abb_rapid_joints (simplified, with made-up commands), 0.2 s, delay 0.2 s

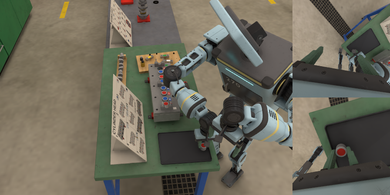R joints 111 4 -99 91 -96 81 33, 436 55 36, 0 0 -100, 82 -57 0, 33. L joints 130 32 -72 79 -83 116 -130, 550 212 338, 0 0 -100, 0 -100 0, 110. Torso joints 403. Base. Camera 1130 494 1229, -41 -55 -72, -78 63 -4
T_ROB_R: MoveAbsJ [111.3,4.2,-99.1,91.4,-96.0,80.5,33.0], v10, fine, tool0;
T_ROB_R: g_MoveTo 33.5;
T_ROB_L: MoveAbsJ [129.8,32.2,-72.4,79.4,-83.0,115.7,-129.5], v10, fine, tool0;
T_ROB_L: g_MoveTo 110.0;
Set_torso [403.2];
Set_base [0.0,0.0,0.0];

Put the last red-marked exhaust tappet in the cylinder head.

T_ROB_R: MoveAbsJ [117.9,6.3,-94.2,95.1,-89.3,85.7,33.6], v300, fine, tool0;
T_ROB_R: g_MoveTo 0.0;
T_ROB_L: MoveAbsJ [129.6,32.3,-72.5,79.5,-83.0,115.6,-129.5], v10, fine, tool0;
Set_torso [404.1];
Set_base [-0.2,-0.1,0.0];
